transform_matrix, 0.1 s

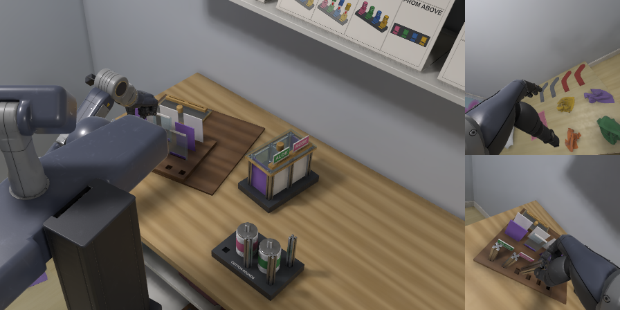R 301 -603 169, 0 0 -100, 2 -100 0, 4, tips 15 31 124, 16 57 125, 7 44 66, -9 40 59, -21 40 53. L 545 -43 337, 0 0 -100, -100 0 0, 96, tips 15 12 123, 21 -106 124, 4 -106 125, -13 -107 122, -28 -104 102. Base. Camera -668 465 1292, 39 -64 -66, -85 -53 1
right matrix: 1.000 0.020 -0.002 0.301 0.020 -1.000 0.001 -0.603 -0.002 -0.001 -1.000 0.169; gripper: 0.004; thumb: 0.015 0.031 0.124; index: 0.016 0.057 0.125; middle: 0.007 0.044 0.066; ring: -0.009 0.040 0.059; little: -0.021 0.040 0.053
left matrix: 0.000 -1.000 -0.002 0.545 -1.000 0.000 0.003 -0.043 -0.003 0.002 -1.000 0.337; gripper: 0.096; thumb: 0.015 0.012 0.123; index: 0.021 -0.106 0.124; middle: 0.004 -0.106 0.125; ring: -0.013 -0.107 0.122; little: -0.028 -0.104 0.102
base: 0.000 0.000 0.000

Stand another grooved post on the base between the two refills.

right matrix: 0.996 -0.085 -0.003 0.266 -0.085 -0.996 0.002 -0.595 -0.003 -0.001 -1.000 0.198; gripper: 0.000; thumb: 0.016 0.045 0.121; index: 0.018 0.045 0.121; middle: 0.007 0.044 0.064; ring: -0.009 0.041 0.057; little: -0.021 0.041 0.052
left matrix: 0.000 -1.000 -0.002 0.544 -1.000 0.000 0.002 -0.043 -0.002 0.002 -1.000 0.337
